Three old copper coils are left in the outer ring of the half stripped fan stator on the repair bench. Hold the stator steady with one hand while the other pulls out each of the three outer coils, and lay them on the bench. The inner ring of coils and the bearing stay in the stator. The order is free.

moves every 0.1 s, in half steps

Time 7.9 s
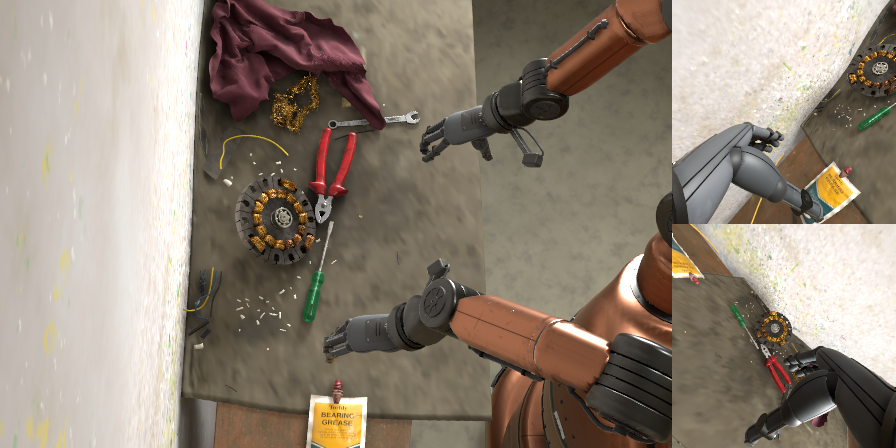C567 R560898454501600500400501500081t513490603i518589604m503590605r489590602e625786453 L522885372500600500600500499080t513510603i518411604m503411605r489410602e592790330

hold
Lm500501500
Li498500500m500516499r500509501
Li496500500m500537488r500536496
Li496500500m501547468r502554473
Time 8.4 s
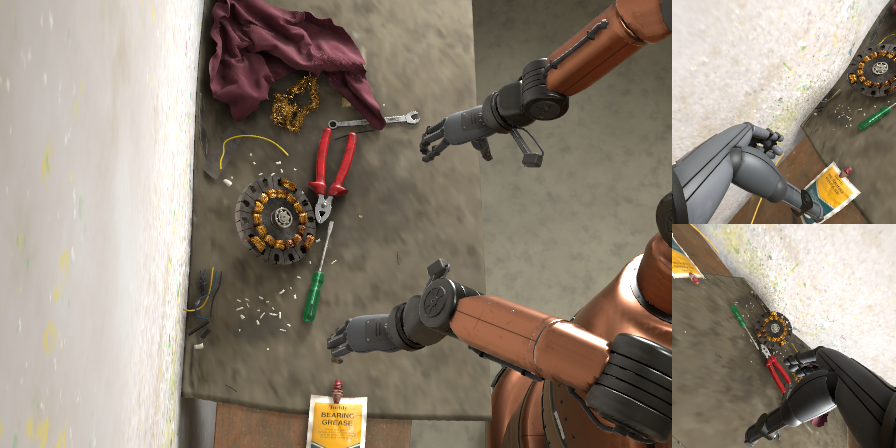C567 R560898454501600500400501500081t513490603i518589604m503590605r489590602e625786453 L522885372500600500600500499073t513510603i515411604m503438599r489434602e592790330

Li497500500m502536463r502544457
Lm501516473r502521462
Lm501504488
Lm500501494
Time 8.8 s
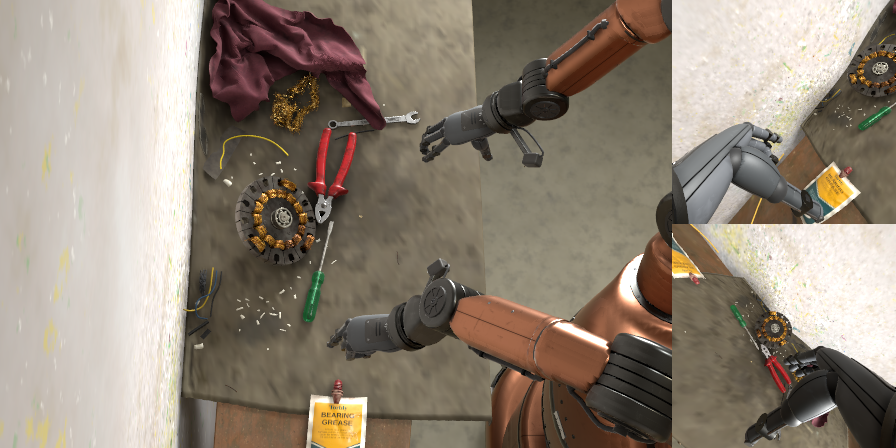C567 R560898454501600500400501500081t513490603i518589604m503590605r489590602e625786453 L522885372500600500600500499060t513511603i513411604m505463566r491467559e592790330

Lm500500496r500499496
Rm500499500 Lr500499496
Ri498500500m500484499r500491501
Ri496500500m500463488r500464495
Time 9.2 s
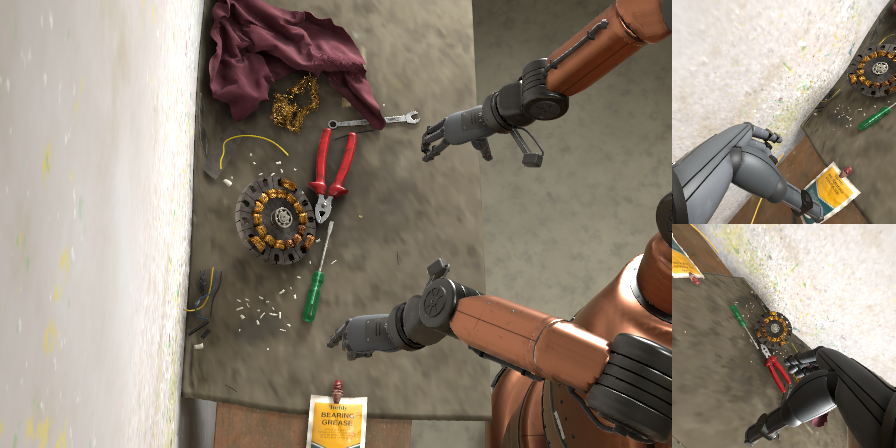C567 R560898454501600500400501500081t513490603i517589604m503580605r489584603e625786453 L522885372500600500600500499061t513511603i513411604m505463563r491466555e592790330

Ri496500500m501453468r502446473
Ri497500500m502464463r502457456
Rm501484473r502480460
Rm501496488
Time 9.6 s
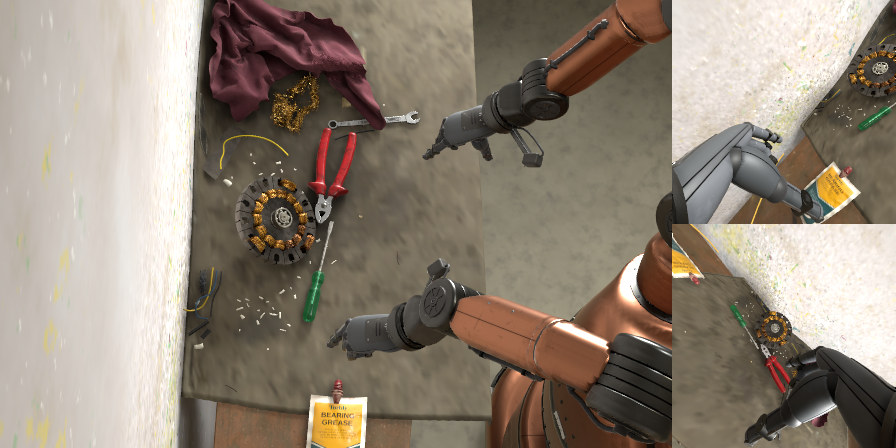C567 R560898454501600500400501500061t513490603i513589604m505537567r491534560e625786453 L522885372500600500600500499061t513511603i513411604m505463563r491466555e592790330

Rm500499494
Rm500500496r500500498
R500504500m500500497r500500499 L500504500
R500516500e500518500 L500516500e500516500
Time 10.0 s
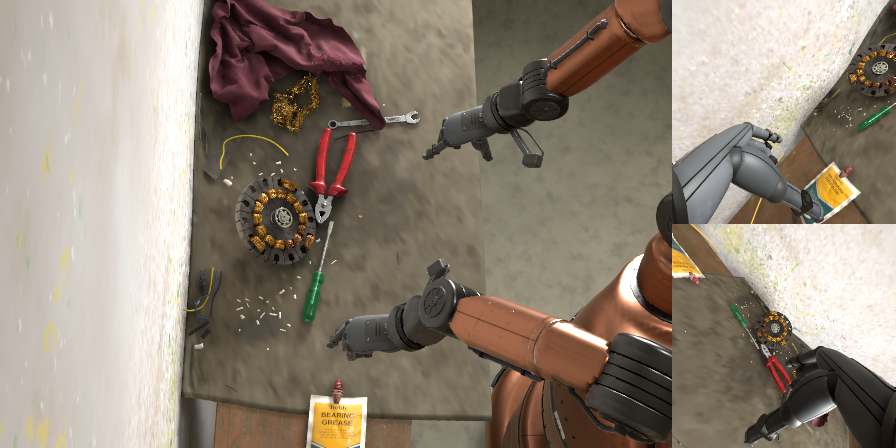C567 R560899454501600500400501500061t513489603i513589604m505537563r491534556e624786454 L522885372500600500600500499061t513511603i513411604m505463563r491466555e591790330

R500532500e502534499 L500532500e502534499
R502546499e498546501 L502546499e500546500
R500550500e492546503 L500550500e497546502
R500548500e493546504 L500550500e497544502
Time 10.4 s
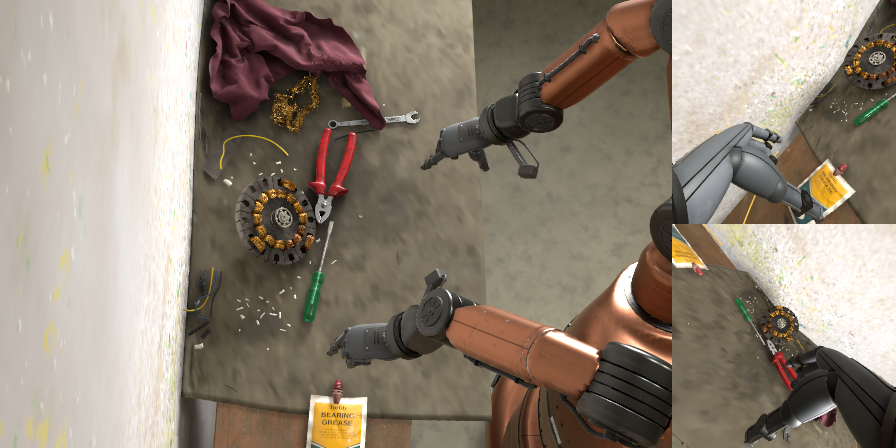C567 R560909454501600500400501500061t513489603i513589604m505537562r491534556e624795454 L522896372500600500600500499061t513511603i513411604m505463563r491466555e591799330

R500544500e497544502 L500544500e499542503
R502542499e500542500 L502540499e500540500
R502540499e500542500 L503540501e500542500
R500538500e502540499 L500540500e502542499
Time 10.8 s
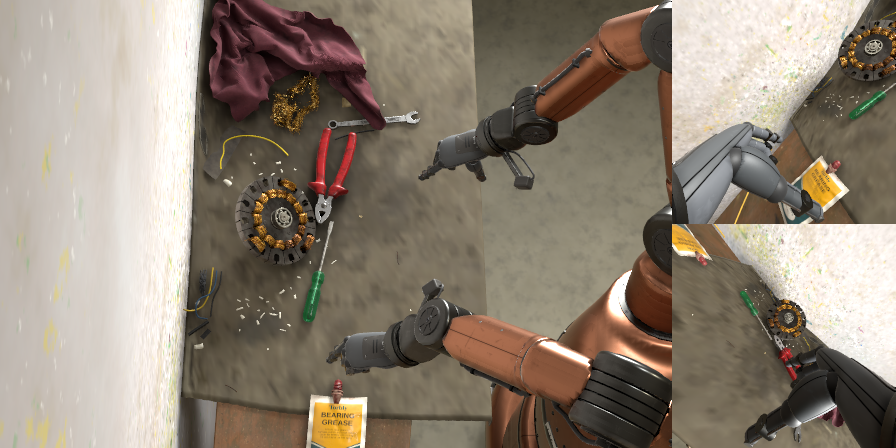C567 R560918454501600500400501500061t513489603i513589604m505537562r491534556e623804454 L522905372500600500600500499061t513511603i513411604m505463563r491466555e591808330

R500532500e507536496 L500532500e503538498
R500518500e510526493 L500518500e506528494
hold
R500500500
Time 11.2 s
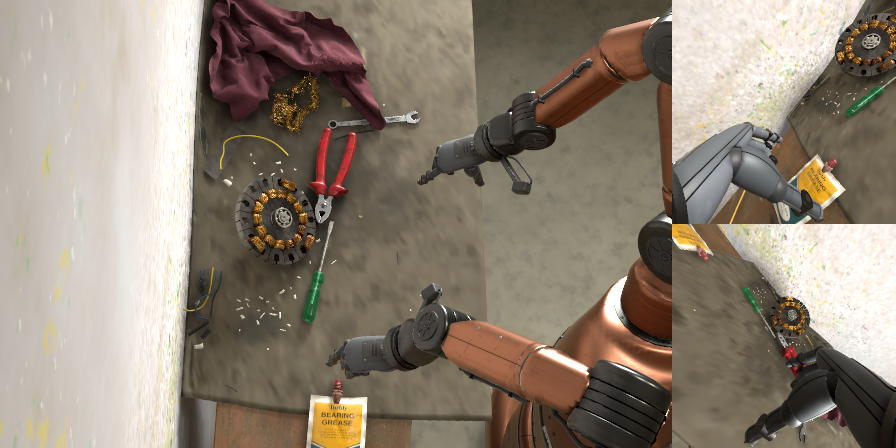C567 R560921454501600500400501500061t513489603i513589604m505537562r491534556e625810453 L522908372500600500600500499061t513511603i513411604m505463563r491466555e592814329

hold
hold
hold
R482496495505486504500t500508501i499492501 L479508530502512511500t500492501i500508501
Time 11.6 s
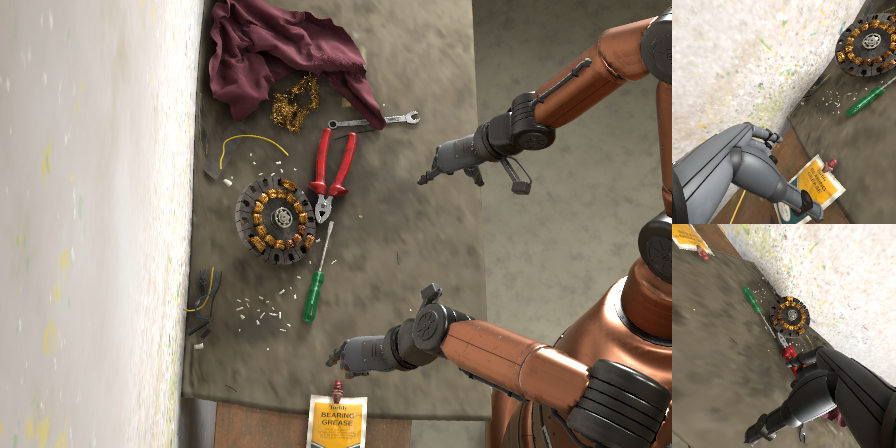C567 R560921454500600500400500499060t513490603i513588604m505537562r491534556e625810453 L522908372499600500600501499060t513510603i513412604m505463563r491466555e592813329

R462494489511472509500t500512497i500489497 L457516562503522519500t500488497i500511497
R449496488512466511500t500512494i500487491 L444520582503526522500t500489495i500513491
R445496486512466511500t500510490i500495493 L441518585503526522500t500488488i500512487
R445494486512466511500t500504494i500497494 L439516586503526522500t500489489i500510490
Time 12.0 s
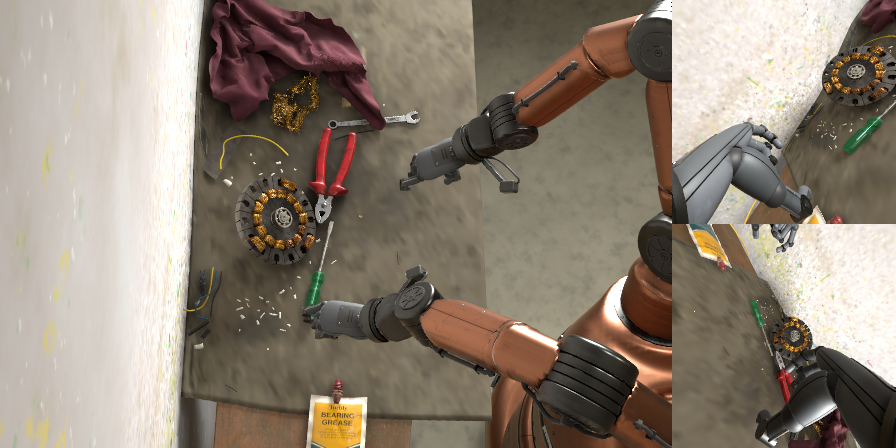C567 R549920452491599508404494474038t513505597i513575597m505537562r491534556e621813456 L509912389484599504596517480035t513494596i513430594m505463563r491466555e585821339

R442496485514466510500t500504498i500498500 L439516586504524521500t500492496i500502500
R438498486514466510500t500510499i501488497m500500498r500500498 L438518587504524521500t500491498i501507498m500500498r500500499
R433500482512466511500t500503499i500497500m501500500r500500499 L438520587505526523500t500498498i500502499m501500500r500500501
R436502483512466511500t500508498i500492498m500500498r500500498 L438522584504526524500t500501497i500501497
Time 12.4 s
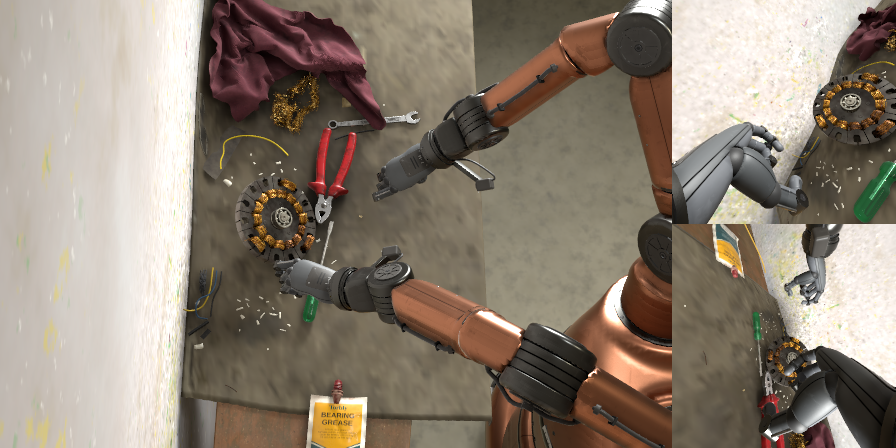C567 R535920448481597514414490450028t513511595i513567596m505537562r491534555e615819462 L495916408470595510587532463024t513486592i513435592m505463562r491466555e576834347

R436504483512466511500t501512497i501489497m500500497r500500497 L440524583504526524500t500501498i500500499m500500501r500500501
R435504485512468511500t501513497i502487496 L445528580504526524500t500499499
R436504490512468511500t500495499i500505499m500500502r500500502 L450532569505526523500i500501500
R437502491512468511500t499486500i498514501 L462534554504524521500
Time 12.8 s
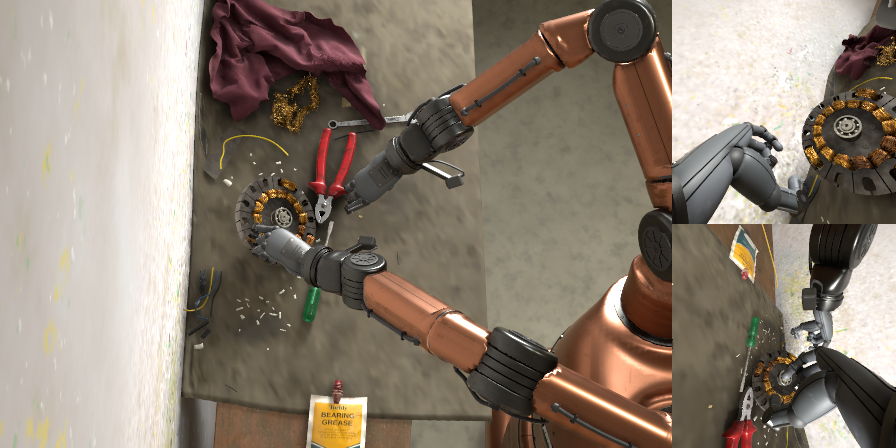C567 R520921445469594516430489429019t513518593i514561593m505537560r491533554e613838477 L484923424458589519573546449024t513486590i513435591m505463562r491466556e569854353

R437504489512466511500t499486500i498514501 L471534536505520518500
R440508485512466511500 L482522517503512512500
R443512487512466511500
R446514490513466513500
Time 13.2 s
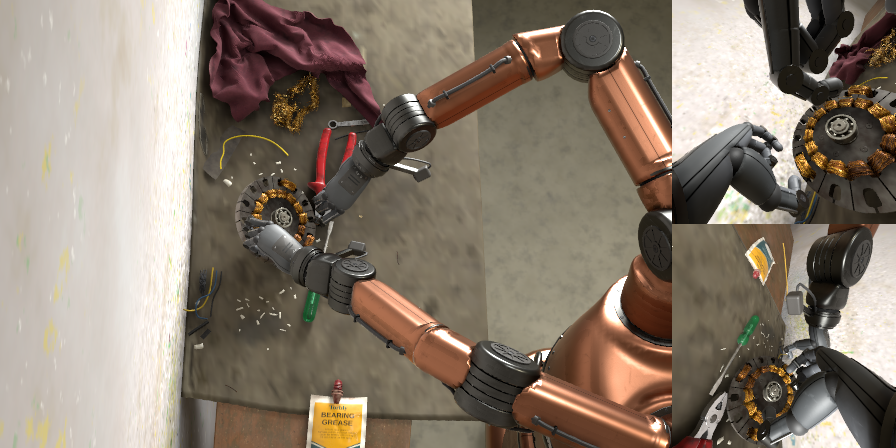C567 R507923443458590515451492413035t513507593i512572594m505537562r491534555e607860483 L481926427453585523565551444024t513486590i513435591m505463562r491466556e566866352

R448516491513466513500
R454520492512466511500 L500500500
R459522496512466511500
R463524498512468511500
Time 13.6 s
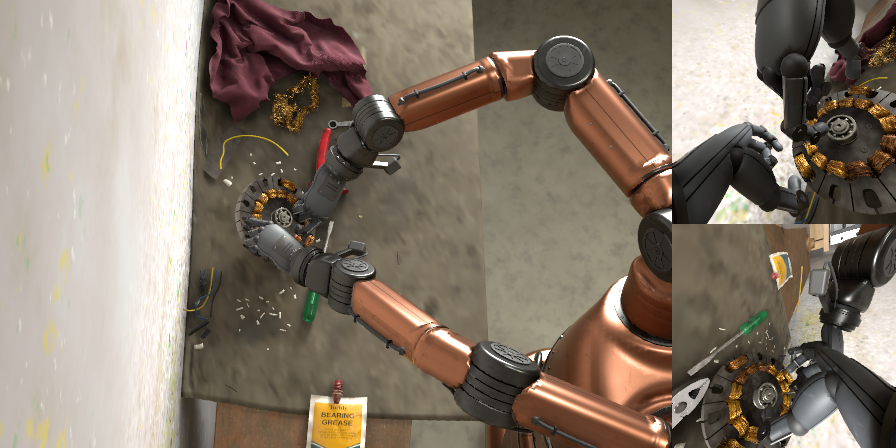C567 R497928441447584511475496403035t513507593i512572594m505537562r491534555e599876481 L481927428453585523565551444024t513486590i513435591m505463562r491466556e566867352

R468526499511474509500
R481518500508484504500
hold
R501500502501500502500
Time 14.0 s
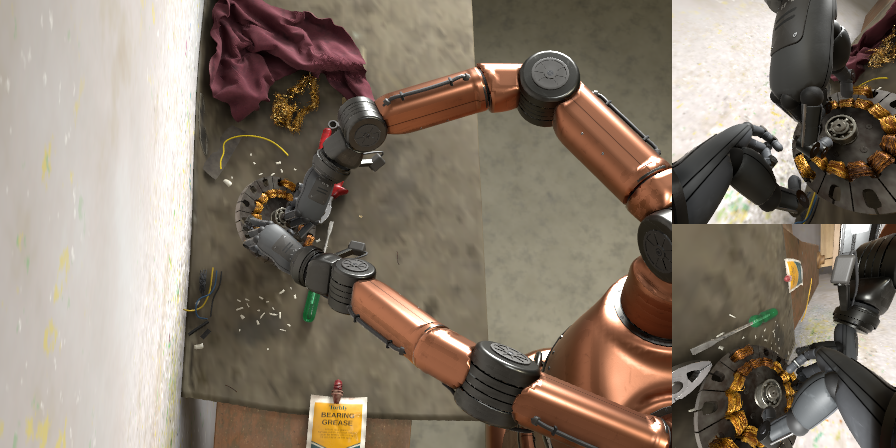C567 R493931441444582509485500401035t513507593i512572594m505537562r491534555e595882477 L481926428453585523565551444024t513486590i513435591m505463562r491466556e566867352

hold
hold
R488508501
R477518501
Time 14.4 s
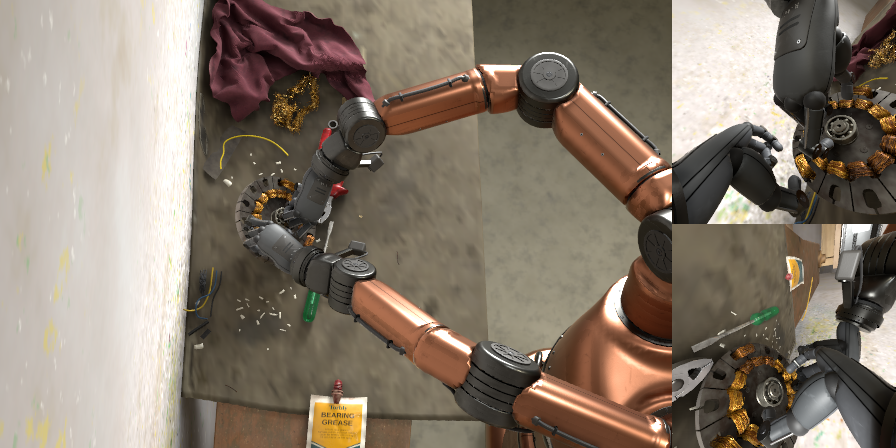C567 R492932441443582509484500401035t513507593i512572594m505537562r491534555e594883477 L481926428453585523565551444024t513486590i513435591m505463562r491466556e566867352

R474524500
R481524503
R487520502
R491516501
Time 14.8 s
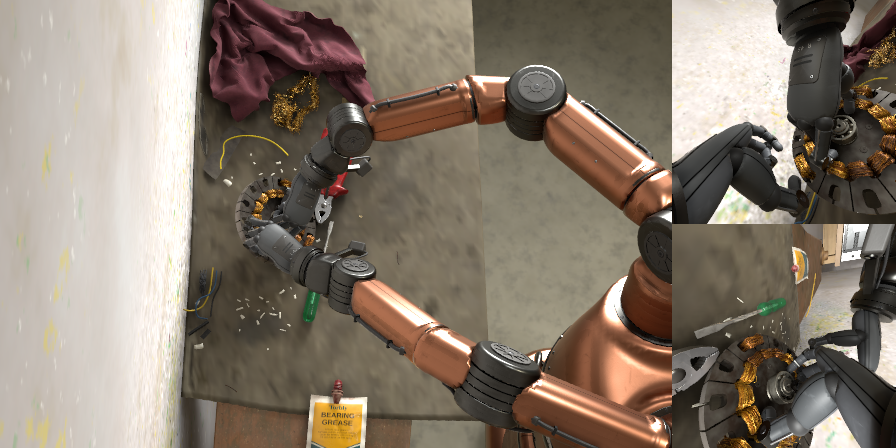C567 R488937441443582509484500401034t513507593i512571594m505537562r491534555e590887473 L481926428453585523565551444024t513486590i513435591m505463562r491466556e566867352

R494514502
R494518502t501500500
R492522503
R491526504m500500501
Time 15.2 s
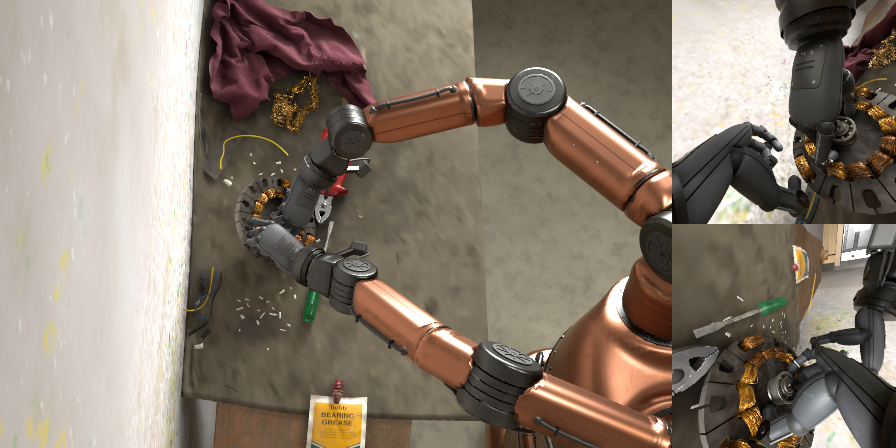C567 R488937441443581509484500401034t513507592i512571593m505537561r491534555e590888473 L481926427453585524565551444024t513486590i513435591m505463562r491466556e566867352

Rt501499501
hold
Ri501502501m500500502 L497504502
hold
Rt502499502i501502502
Rm500500502 L492510506
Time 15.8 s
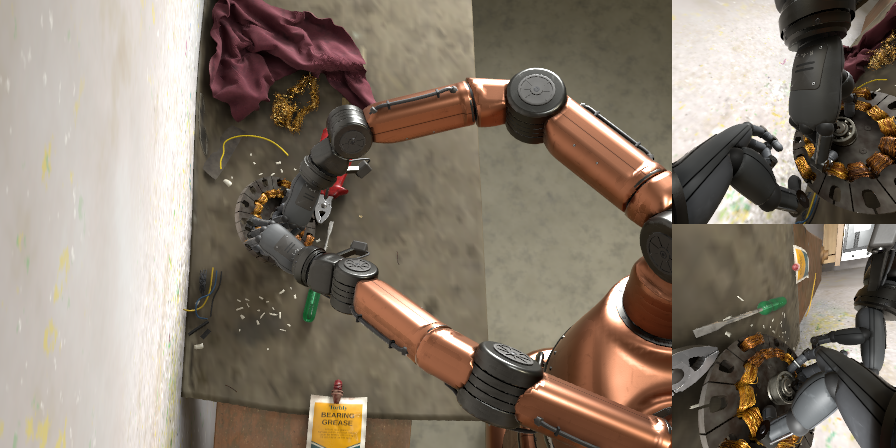C567 R488937441443581509484500401034t513507592i512571593m505537562r491534555e590888473 L481926427453585524565551444024t513486590i513435591m505463562r491466556e566867352

Ri501503502 L489518509502500499500
L488522510
L487520509502498499500
L488520508
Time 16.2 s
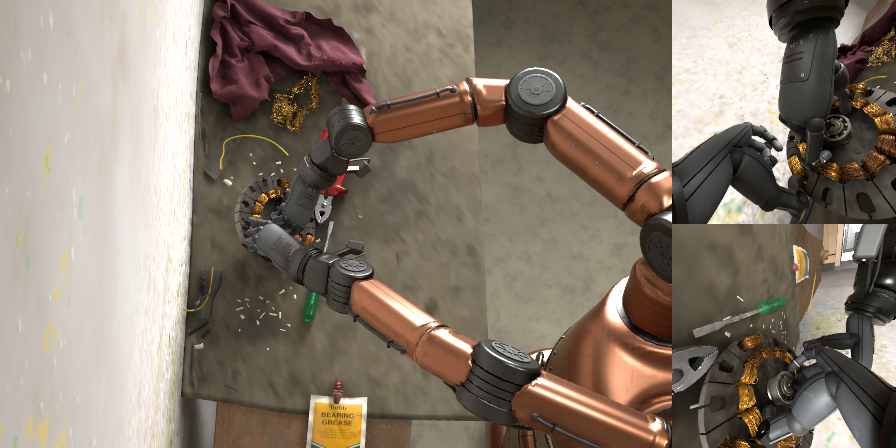C567 R488937441443581509484500401034t514508592i513571593m505536562r491534555e590888473 L480929429453585524566552445024t513486590i513435591m505463562r491466556e566872354

Rt501498502 L487520506
Ri501503502 L485518503
L488516503
Rt502498502i501504502 L492510503
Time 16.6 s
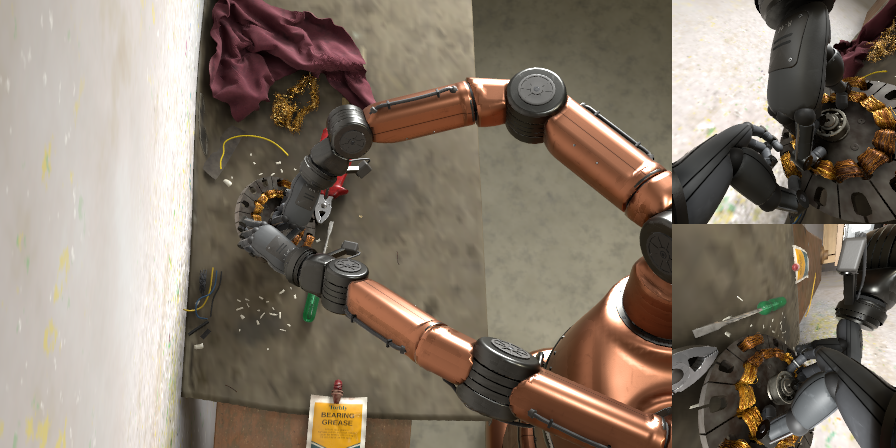C567 R488937441443581509484500401033t513508592i513571594m505536562r491534555e590888473 L478932430453585524566552445024t513486590i513436591m505463562r491466556e567877357

Rm499500502
Lt501500500
Rt503497502 Li500499501
Ri500505501
Rm500500501 L496508501
Rt504497502 Lt500496500i500504501
hold
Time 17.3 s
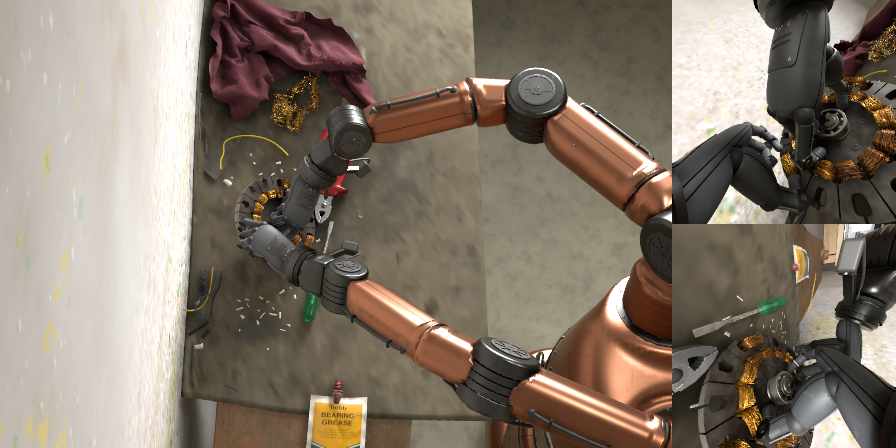C567 R488937441442581509484500401033t514508592i513571594m504536563r491534555e589888473 L478932430453585524566552445023t514486590i514436591m505463562r491466556e567877357

Lt500496500i501505500
Rt504496502 L496508501t499502500i500505500
Rm501501501 Li500504500
Ri500506501 Li500504501
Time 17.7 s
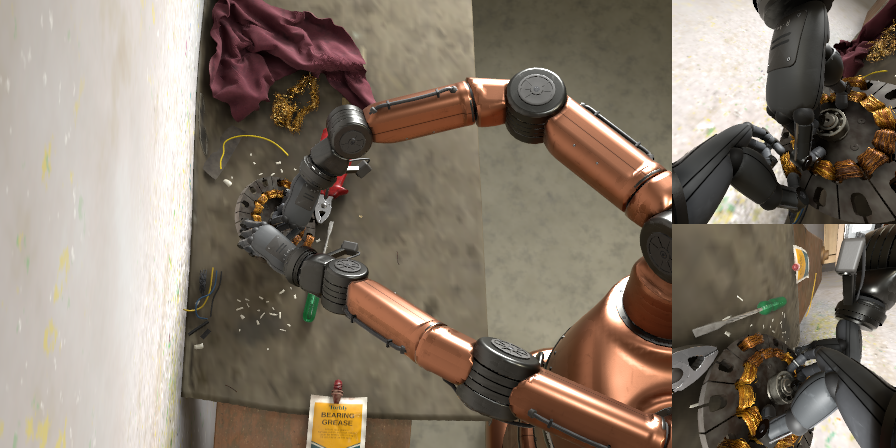C567 R488937441442581509484500401034t514508592i513571594m505536563r491534555e589888473 L478932430453585524566552445018t513484590i514443591m505463562r491466556e567877357

Li501504501
Li501504501
Rm500500501 Li500505500
Li499500500
Rt504495502 Lt500496500i500504498m500500499r500500499
Lt501495500i501504498m500500498r500500498
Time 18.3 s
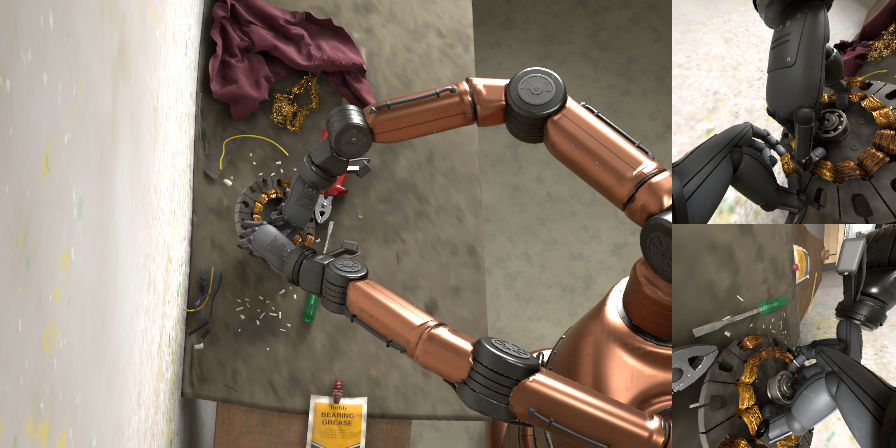C567 R488937441443581509484500401034t514508592i513571594m505537562r491534555e589888473 L478932430453585524566552445016t513484590i515446591m505463562r491466555e567877357

Rt503495502 Lt501494499i501506498m500500497r500500497
Lt500494498i501507497
Rt503494502 Li501509496m500500498r500500498
Lt501494498m500500498r500499498
Ri499506501 Li502511495
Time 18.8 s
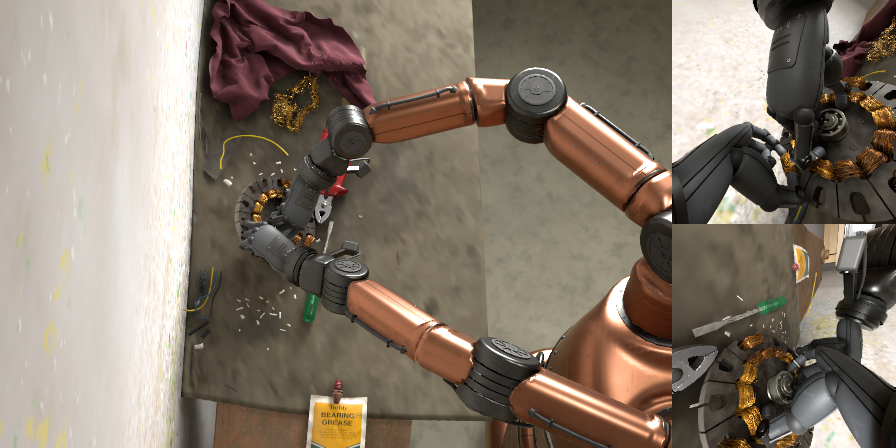C567 R488937441443581509484500401034t514508593i513571594m505537563r491534555e589888473 L478932430453585524566552445015t513482591i514445592m505463558r491465552e567876357

Lt501493497
Li502512494m500500499r500500499
Rt503494502i500507501m499500500
Rt503493502 Lt501491496i503513493m500500499
hold
Lt501490496i503515493m500500499r500500499
hold
Lt499489495i501516492m500500499
hold
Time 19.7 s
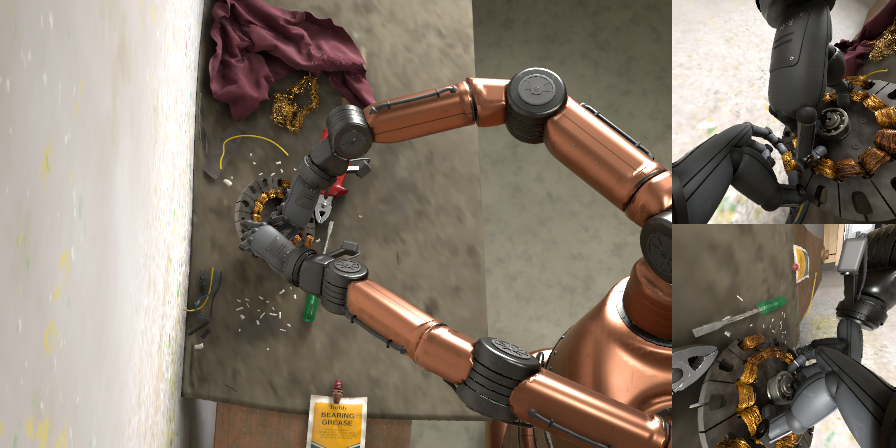C567 R488937441442581509484500401034t514507593i512571594m504537562r491534555e589888473 L478932429453585524566552445015t514482592i516445593m505463556r491465550e567876357

Lt500487494i502517490r500499499
Rm501500501
Rt503492502i501508501
Lt502485493i504518489m500499499
hold
Lt501484492i504519488m500500498r500500499
hold
Lt502483492i505520487m500500499
R493528504
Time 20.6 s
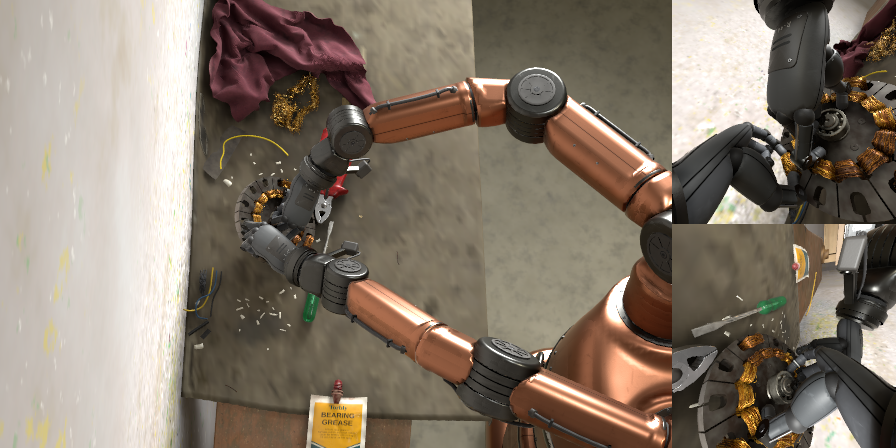C567 R488937441442581510484500401034t514507593i513571594m506537563r491534555e589888473 L478932430453585524566552445015t513481592i514445593m505463554r491464548e567876357

Lt501482491i504521486
hold
L497504502
Ri500508501 L499502503
Rm499500500 L501500502t501481490i504522485m500500499r500499499
L501498502
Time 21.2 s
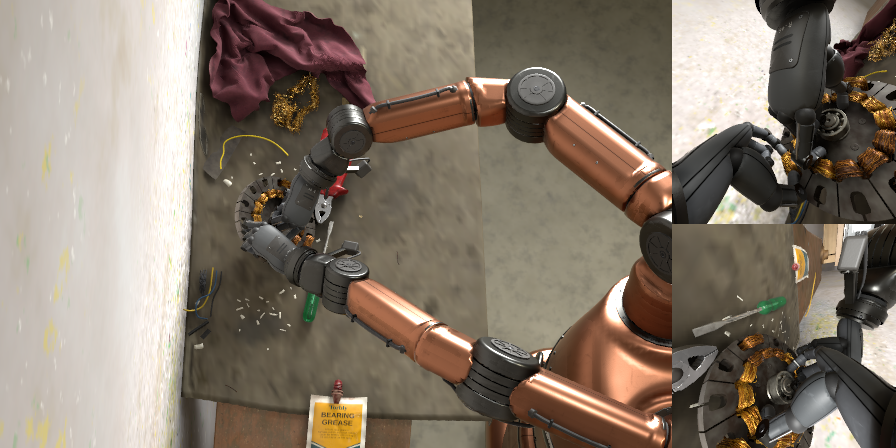C567 R488937441442581509484500401034t514507593i513571594m505537563r491534555e590888473 L478932430453585524566552445015t514481592i515445593m505462554r491464548e567875356

Rt503491501 L501498502
L501496502
hold
Ri501509501 L501494502
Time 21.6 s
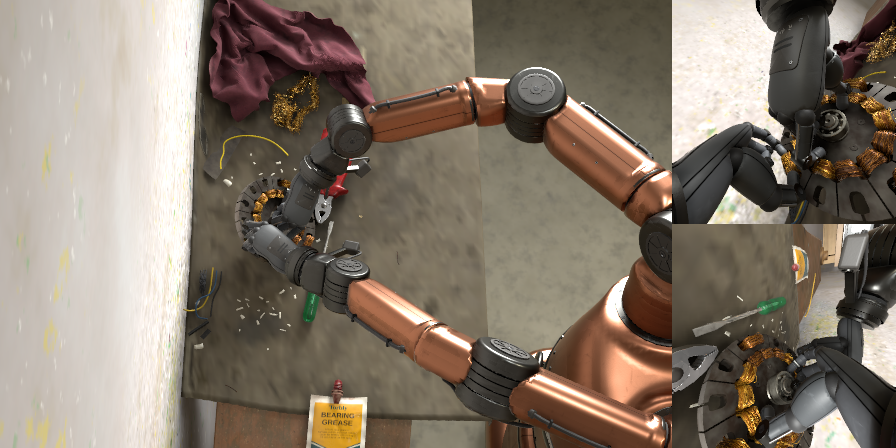C567 R488937441442581509485499401035t515507593i512571594m505537562r491534555e590888473 L478932430453585524566552445014t513480592i514444593m505463553r491463547e567875356

hold
Rt503493500m501500500
L502494499
hold
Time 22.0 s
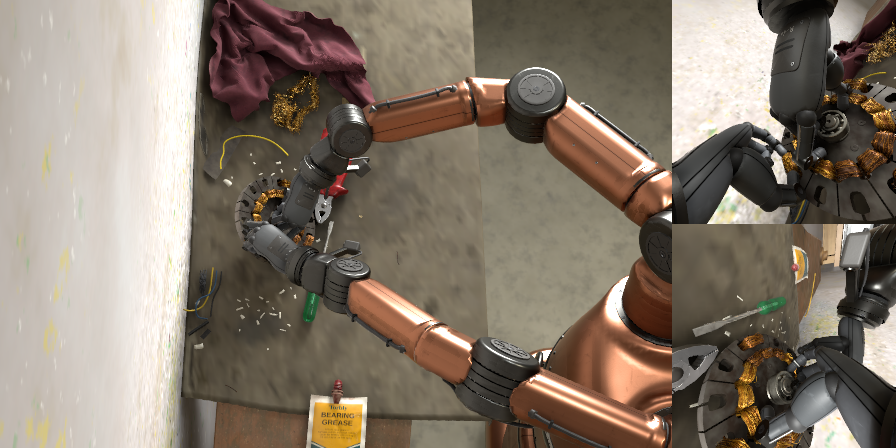C567 R488937441442581508485499401035t515506593i513571594m505537562r491534555e590888473 L479931429453585524566552445014t513480592i514444594m505463553r491463547e567874356

Rt502492500
Rt502491500 L501494502
hold
Rt502491499
L503494501
Rt502491500 L503492501
Ri501510501
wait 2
L503490501
Rm499500501
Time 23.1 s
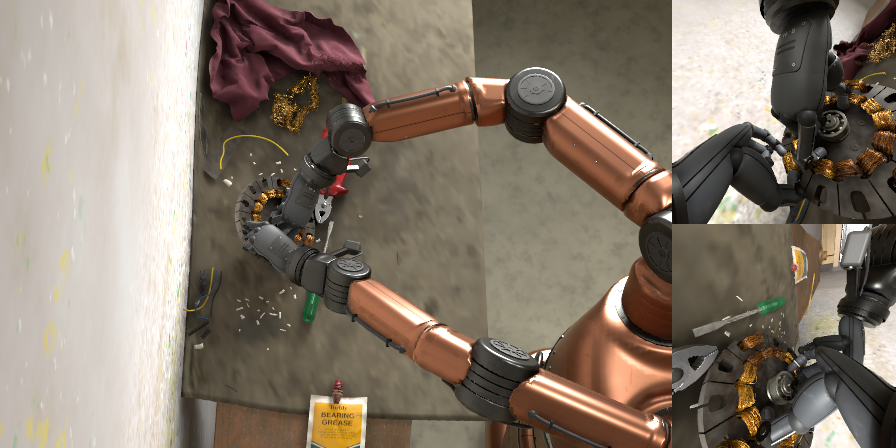C567 R488937441443581508485499401036t514505592i513571593m505537562r491534555e590888473 L479931429453585524566552445014t513480593i514444594m505463553r491463547e567874355

hold
Rt502491500 L504490502
Ri501510502 L506488501
hold
hold
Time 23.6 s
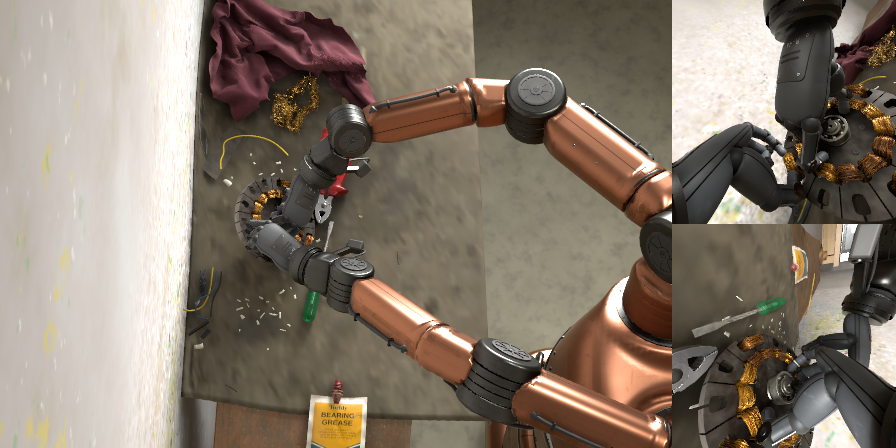C567 R488937441442581508484499401036t513505592i513571594m505537562r491534555e590888473 L480929429453585524566552445014t513480592i514444593m505463553r491463547e566872355

Lt502484491i504521487
Rt502492500 Lt502488493i504517490m500499499r500500499
Rm501500501 L496502501t501494495i502512493
hold
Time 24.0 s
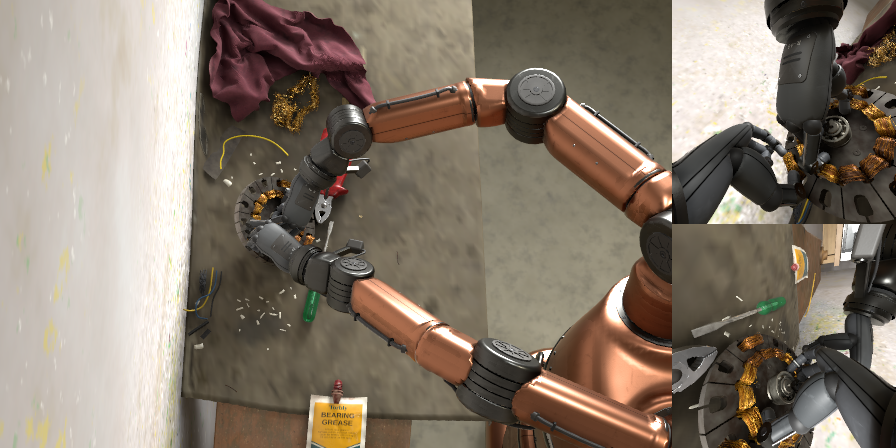C567 R488937441443581509484499401036t513505592i513571594m505537562r491534555e589888473 L480929429453585524566552445014t514480592i514444593m505462552r491463546e566871355

Lt500495496i502511494
Lt500496497i502510495
Lt500498497i502509495
Li502508496m500501501
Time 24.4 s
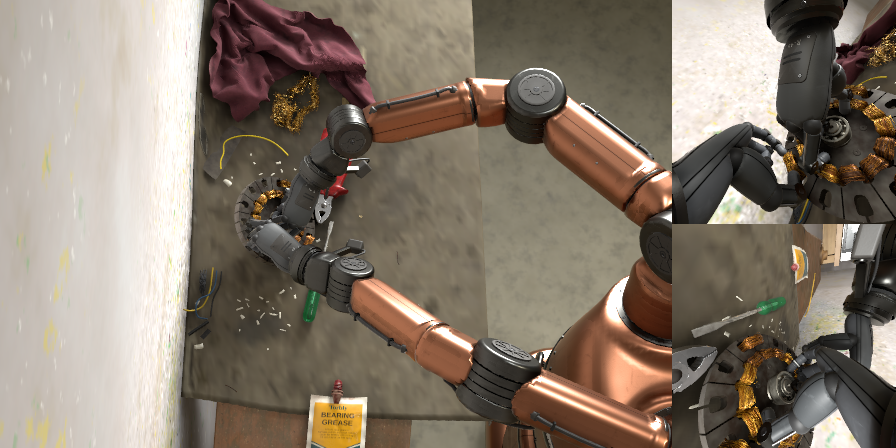C567 R488937441443581508484499401036t513505592i513571594m506537562r491534555e589888473 L480929429453585524566552445015t514481592i515445593m505462552r491463546e566871355

Ri501511501 Lt500499498i501507497r500500501
hold
L498502501i501506497m500500501r500501501
L500500500i501505497r500501501
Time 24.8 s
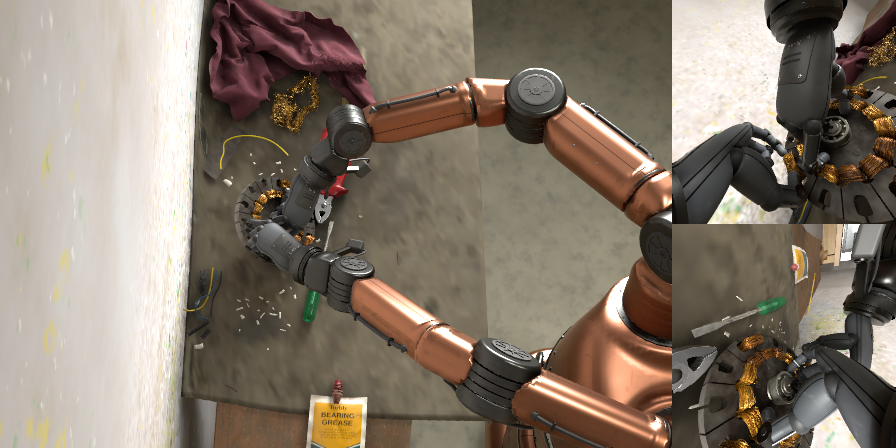C567 R488937441443581508484499401036t513505592i513571594m506537562r491534555e589888473 L480929429453585524566552445015t514482591i515445593m505462553r491464547e566871355

L500496500m500500502r500501501
Rm499500501 L503494501t500499499i500505498r500500502
L504492499
L504490499i500504498m500500501r500500501
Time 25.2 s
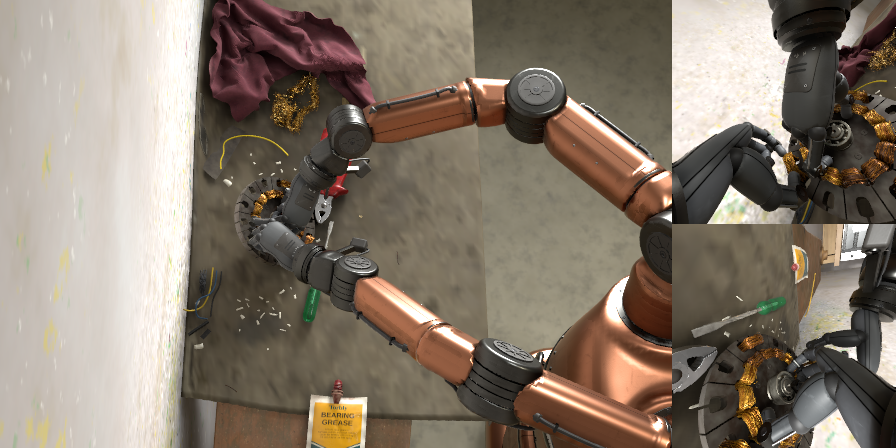C567 R488937441443581509484499401036t513505592i513571594m505537562r491534555e589888473 L481927429453585524566552445015t514482591i514446592m505462555r491464549e566868353

L505490497499500496500
L502492492502496484500
L500496486504494473500
L497502481506492470500
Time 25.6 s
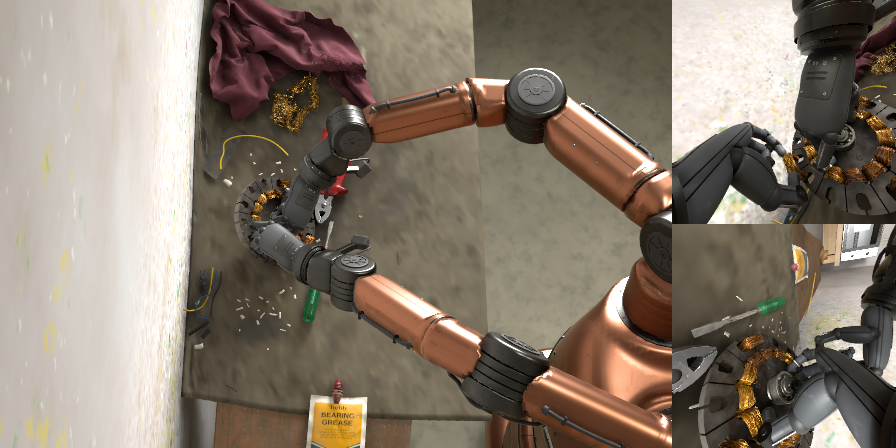C567 R488937441443581509484499401036t513505592i513571594m505537562r491534555e589888473 L483925427461589525572546448015t514482591i514445592m505462555r491464549e567863354

L496512476507490467500
Rm501500501 L498518472507490467500
L500520471508492468500
L496530469507492467500
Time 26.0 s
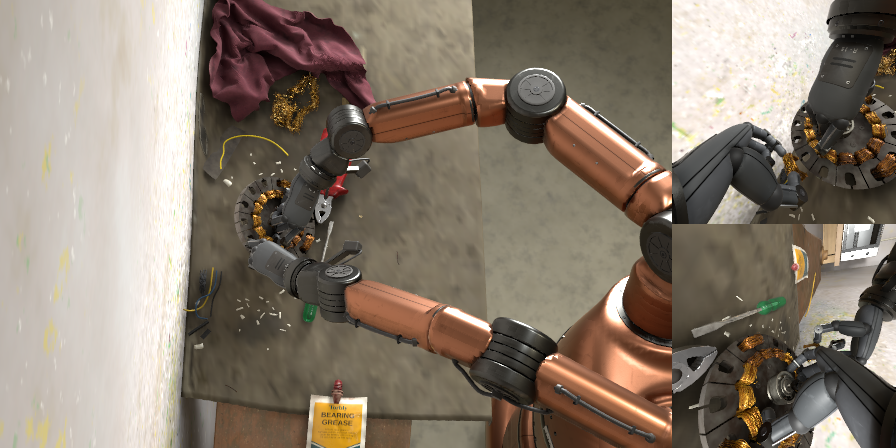C567 R488937441443581509484499401036t513505592i513571594m505537562r491534555e589888473 L484928420484594529585528456015t514482591i514445592m505462555r491464549e570859358

L491542472505490468500
L489548476505490468500
L490550478505490468500
L490550481506492470500
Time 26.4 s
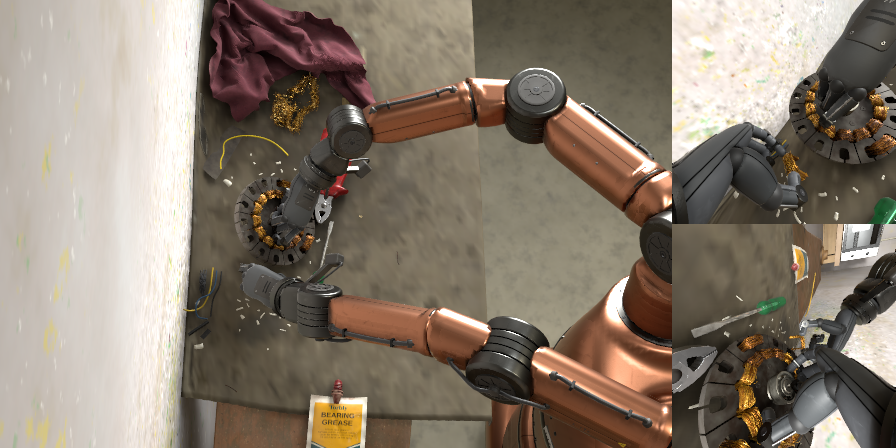C567 R488937441443581509484499401036t513505592i513571594m506537562r491534555e589888473 L483938415504594533593509463015t514482591i514445592m505462555r491464549e570869361

L493550486506492472500
L494546487503496483500
L494538492501498494500
Rm499500501 L491530489
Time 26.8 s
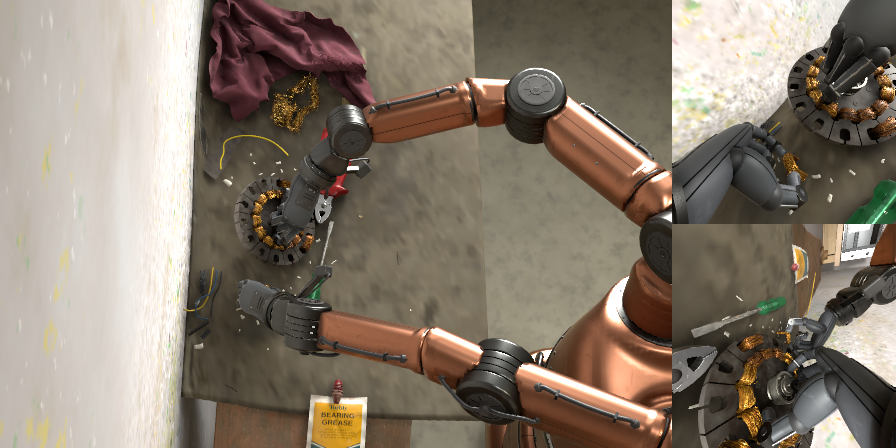C567 R488937441443581509484499401036t513505592i513571594m506537562r491534555e589888473 L483946413513593535594500466015t514482591i514445592m505462555r491464549e568884358

L490526485
L491522482
L492520484i501503499e497550478
Re496520493 Lt500499500i500501500e500546481
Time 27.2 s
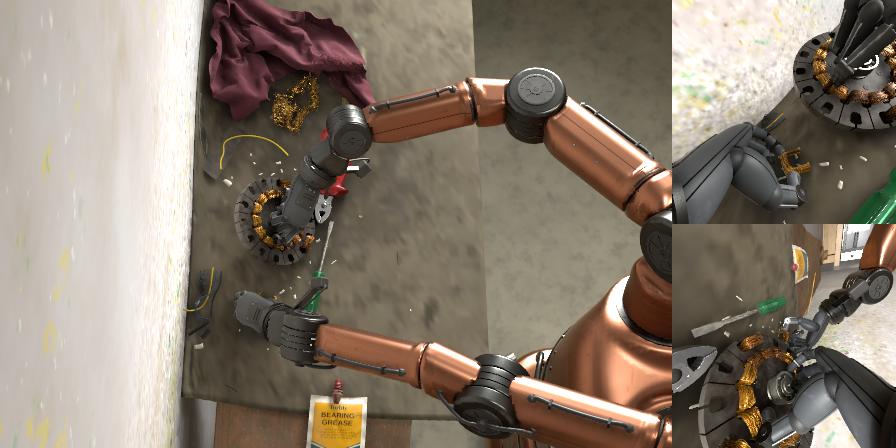C567 R488937441443581509484499401036t513505592i513571594m505537562r491534555e589888473 L482949409512593535594500466015t514482591i514445592m505462555r491464549e567891354

L496508498t500501500i500499500
Lt499504500i499497500
hold
Ri500511500m501500501 Lt500499500i499495500m500501503r500501502
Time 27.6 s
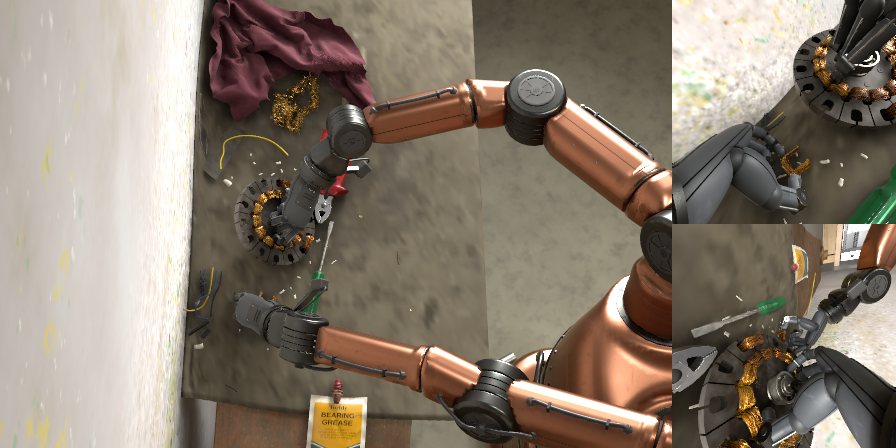C567 R488937441443581509484499401036t513505592i513571594m505537562r491534555e590889472 L482950409512593535594500466020t513485591i514443592m505463555r491465549e568894353

L496500501500502500500t500502500i499492500m500501504r500501504
L494484499498506504500t500501499i499493499m500500505r500501504e493442519
L496468501496512508500m500500504r500501504e497412524
L501462504491518516500
